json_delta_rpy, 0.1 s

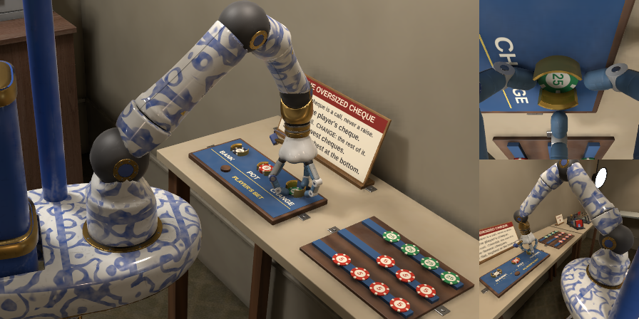R 504 131 14, 6 -18 -98, 98 -20 10, 49, tips 0 -32 136, 29 17 135, -27 16 134. Base. Camera -102 -1145 912, 29 82 -50, 95 -30 5

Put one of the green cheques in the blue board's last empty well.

{"arm": {"grip": 0.38, "thumb": {"thumb_x": 0.0, "thumb_y": -1.6, "thumb_z": -0.2}}}
